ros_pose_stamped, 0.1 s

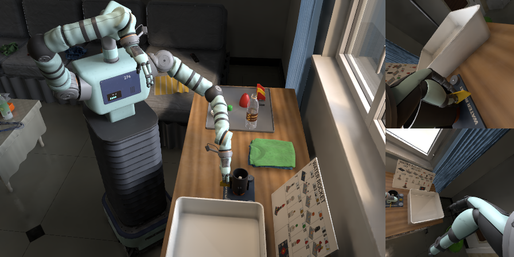R 405 -10 643, 0 0 -100, 100 0 0, 81, tips 13 -10 103, 18 89 104, 3 90 105. L 560 257 83, 2 7 -100, -88 48 1, 1, tips 11 -31 105, 17 -44 105, 4 -47 106. Base. Camera 1364 -400 1242, -66 40 -63, 54 84 -2
right_pose: {position: {x: 0.4049, y: -0.0100, z: 0.6431}, orientation: {x: -0.707, y: -0.707, z: 0.001, w: 0.000}}
right_gripper: {position: 0.0806}
right_thumb: {thumb_x: 0.0126, thumb_y: -0.0104, thumb_z: 0.1033}
right_index: {index_x: 0.0178, index_y: 0.0890, index_z: 0.1043}
right_middle: {middle_x: 0.0034, middle_y: 0.0896, middle_z: 0.1053}
left_pose: {position: {x: 0.5603, y: 0.2567, z: 0.0827}, orientation: {x: -0.511, y: 0.859, z: 0.023, w: 0.027}}
left_gripper: {position: 0.0014}
left_thumb: {thumb_x: 0.0112, thumb_y: -0.0314, thumb_z: 0.1046}
left_index: {index_x: 0.0168, index_y: -0.0441, index_z: 0.1045}
left_middle: {middle_x: 0.0042, middle_y: -0.0467, middle_z: 0.1059}
base: {forward: 0.0000, left: 0.0000, turn_left: 0.000}

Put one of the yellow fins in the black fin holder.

right_pose: {position: {x: 0.4047, y: -0.0099, z: 0.6432}, orientation: {x: -0.707, y: -0.707, z: 0.002, w: 0.001}}
left_pose: {position: {x: 0.5607, y: 0.2568, z: 0.0849}, orientation: {x: -0.511, y: 0.859, z: 0.023, w: 0.027}}
left_gripper: {position: 0.0051}
left_thumb: {thumb_x: 0.0114, thumb_y: -0.0301, thumb_z: 0.1044}
left_index: {index_x: 0.0168, index_y: -0.0461, index_z: 0.1045}
left_middle: {middle_x: 0.0042, middle_y: -0.0496, middle_z: 0.1059}
